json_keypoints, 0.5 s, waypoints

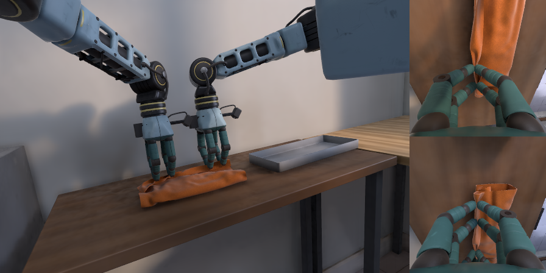R 469 25 45, -10 1 -99, -98 16 10, 0, tips 19 -9 131, 19 6 132, -19 7 132, -19 -8 132. L 491 157 44, -10 1 -100, -98 16 10, 0, tips 19 1 131, 19 -13 131, -19 -9 131, -19 5 132. Base. Camera -17 326 216, 85 -49 -18, -51 -85 -11
{"right": {"points": [481.2, 23.6, 164.1, 478.9, 23.1, 43.7, 459.3, 26.3, 45.7], "thumb": [18.8, -9.3, 131.4], "index": [18.6, 5.9, 131.9], "middle": [-18.6, 6.9, 132.0], "ring": [-18.6, -8.0, 131.8]}, "left": {"points": [503.0, 155.6, 163.5, 481.5, 158.9, 45.1, 501.2, 155.8, 43.1], "thumb": [18.6, 1.1, 130.9], "index": [18.6, -12.6, 131.4], "middle": [-18.6, -9.1, 131.5], "ring": [-18.6, 4.6, 131.5]}, "base": [0.0, 0.0, 0.000]}

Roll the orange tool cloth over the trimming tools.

{"right": {"points": [506.8, 18.9, 160.2, 506.4, 18.3, 39.8, 486.7, 21.5, 41.5], "thumb": [18.5, 5.7, 123.9], "index": [18.6, -16.5, 119.2], "middle": [-18.6, -15.0, 119.7], "ring": [-18.6, 13.8, 120.0]}, "left": {"points": [529.5, 151.3, 159.2, 509.2, 154.7, 40.6, 528.9, 151.6, 38.8], "thumb": [18.5, -12.0, 123.5], "index": [18.6, 8.8, 121.4], "middle": [-18.6, 12.1, 120.7], "ring": [-18.6, -16.0, 119.8]}, "base": [0.3, 0.4, 0.000]}
